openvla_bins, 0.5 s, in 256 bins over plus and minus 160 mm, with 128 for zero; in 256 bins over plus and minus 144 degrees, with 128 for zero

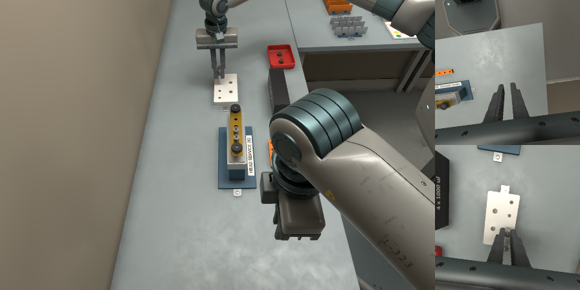R 6 -251 1023, 5 61 79, -100 2 5, 13. L 111 142 501, 5 60 80, -1 80 -60, 16. Base. Camera 729, -5 -61 -79

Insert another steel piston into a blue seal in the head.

126 113 107 128 128 128 1 128 128 128 128 128 128 31 128 128 128
